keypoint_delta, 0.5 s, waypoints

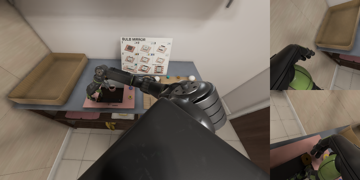R -276 575 334, 0 100 0, -83 0 -56, 33, tips 16 23 124, 24 71 125, 6 70 125, -10 40 66, -22 40 59. L -487 169 40, 0 100 0, 69 0 -72, 96, tips 15 12 123, 21 -106 124, 4 -106 125, -13 -107 122, -28 -104 102. Base. Head -44 55. Camera 618, 0 82 57, 100 0 0

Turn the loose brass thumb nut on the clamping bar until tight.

R531500475499499500499499500t499500500i500498500m500501500r500500500l500500500 L502499498499500501499500501 B500500500 E501500
